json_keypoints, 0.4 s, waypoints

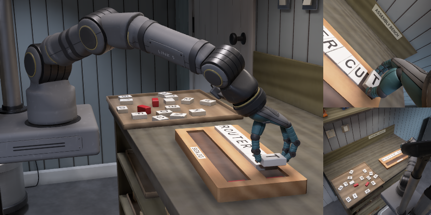R 493 -439 62, 0 0 -100, 100 -5 0, 42, tips 13 11 104, 18 66 105, 3 66 105. Base. Camera 99 -1239 369, 20 95 -23, 98 -21 -3
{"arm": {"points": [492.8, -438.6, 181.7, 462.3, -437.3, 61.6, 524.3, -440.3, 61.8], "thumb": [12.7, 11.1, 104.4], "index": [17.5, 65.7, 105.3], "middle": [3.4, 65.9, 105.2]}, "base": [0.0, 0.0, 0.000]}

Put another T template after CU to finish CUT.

{"arm": {"points": [492.6, -434.2, 170.1, 469.6, -433.4, 49.9, 516.9, -435.3, 50.2], "thumb": [13.8, 24.3, 102.6], "index": [17.0, 56.2, 104.1], "middle": [3.6, 60.9, 104.2]}}
